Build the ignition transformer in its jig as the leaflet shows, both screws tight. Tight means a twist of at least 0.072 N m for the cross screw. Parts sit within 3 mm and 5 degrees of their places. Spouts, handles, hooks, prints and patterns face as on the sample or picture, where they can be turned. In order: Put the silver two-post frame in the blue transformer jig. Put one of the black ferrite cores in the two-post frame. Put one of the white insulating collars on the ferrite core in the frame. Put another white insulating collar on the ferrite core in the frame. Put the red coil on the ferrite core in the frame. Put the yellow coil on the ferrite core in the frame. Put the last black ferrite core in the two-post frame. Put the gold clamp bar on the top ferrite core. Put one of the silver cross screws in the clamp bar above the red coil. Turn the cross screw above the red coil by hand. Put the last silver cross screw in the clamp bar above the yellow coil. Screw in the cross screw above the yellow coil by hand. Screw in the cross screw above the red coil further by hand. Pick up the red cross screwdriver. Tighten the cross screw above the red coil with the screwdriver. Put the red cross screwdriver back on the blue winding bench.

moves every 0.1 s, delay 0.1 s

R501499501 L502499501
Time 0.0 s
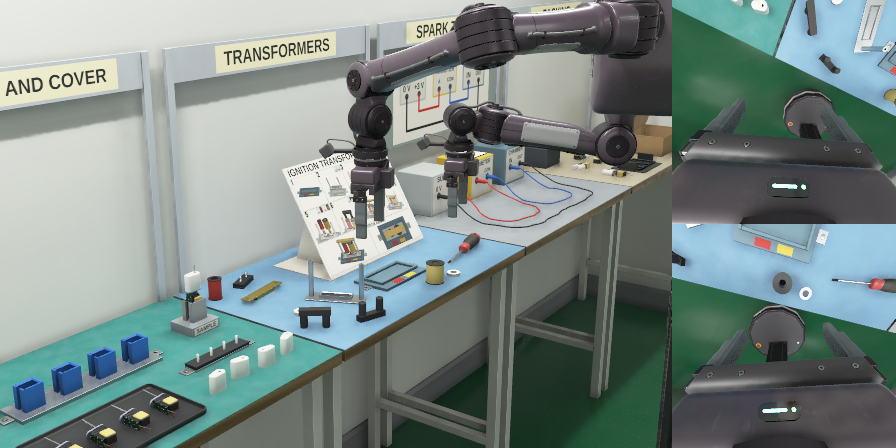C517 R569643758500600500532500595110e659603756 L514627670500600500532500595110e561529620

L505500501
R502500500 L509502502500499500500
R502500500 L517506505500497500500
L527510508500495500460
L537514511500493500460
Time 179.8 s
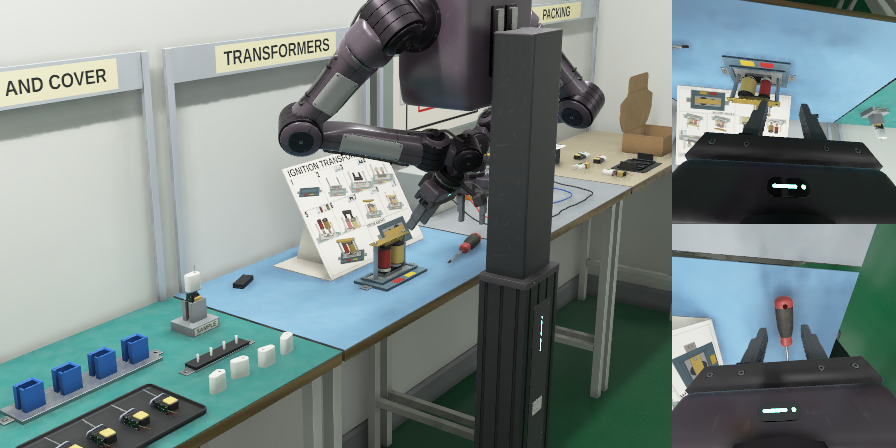C517 R589672828500600500588500452048e644584779 L543646739455583533440500420045e480583709

done
